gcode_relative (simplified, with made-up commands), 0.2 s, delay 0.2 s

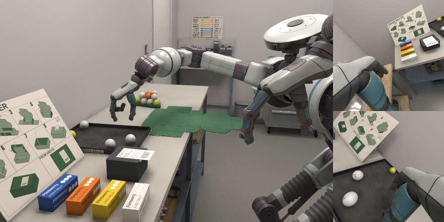R 831 -223 96, -1 0 -100, 100 2 -1, 31, tips 22 23 154, 22 93 155, 8 55 92. L 518 521 277, 0 0 -100, -100 0 0, 119, tips 21 14 152, 30 -130 154, 6 -130 154. Base. Camera 862 1070 494, -17 -95 -28, -98 17 1

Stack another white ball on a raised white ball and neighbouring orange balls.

T1 G91 G1 X18.1 Y41.9 Z-5.7 A0.0 B-0.2 C-1.6 S31.1
